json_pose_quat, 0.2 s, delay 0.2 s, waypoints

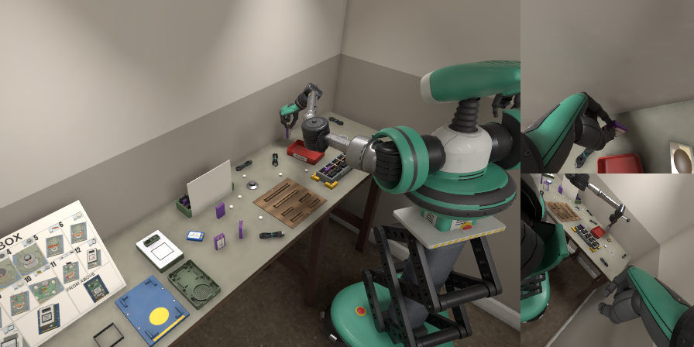R 211 -331 322, 1 0 -100, 71 71 0, 3, tips 15 34 124, 16 60 125, 6 43 74, -10 40 66, -22 39 60. L 703 294 99, 0 -1 -100, -61 -79 1, 0, tips 15 -36 123, 16 -58 125, 7 -44 65, -10 -41 57, -21 -40 52. Base. Camera -658 815 964, 76 -21 -62, -27 -96 0
{"right": {"position": [0.211, -0.331, 0.322], "rotation": [0.004, 0.383, 0.924, 0.000], "gripper": 0.003, "thumb": [0.015, 0.034, 0.124], "index": [0.016, 0.060, 0.125], "middle": [0.006, 0.043, 0.074], "ring": [-0.010, 0.040, 0.066], "little": [-0.022, 0.039, 0.060]}, "left": {"position": [0.703, 0.294, 0.099], "rotation": [0.003, 0.947, -0.321, 0.000], "gripper": 0.000, "thumb": [0.015, -0.036, 0.123], "index": [0.016, -0.058, 0.125], "middle": [0.007, -0.044, 0.065], "ring": [-0.010, -0.041, 0.057], "little": [-0.021, -0.040, 0.052]}, "base": [0.000, 0.000, 0.000]}

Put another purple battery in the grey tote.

{"right": {"position": [0.211, -0.330, 0.322], "rotation": [0.005, 0.381, 0.925, 0.002], "thumb": [0.015, 0.034, 0.125], "middle": [0.006, 0.044, 0.074], "little": [-0.021, 0.039, 0.060]}, "left": {"position": [0.701, 0.293, 0.101], "rotation": [-0.001, 0.948, -0.317, 0.000], "thumb": [0.016, -0.048, 0.119], "index": [0.018, -0.045, 0.120], "middle": [0.007, -0.045, 0.063], "ring": [-0.010, -0.042, 0.056]}, "base": [0.000, 0.000, -0.001]}
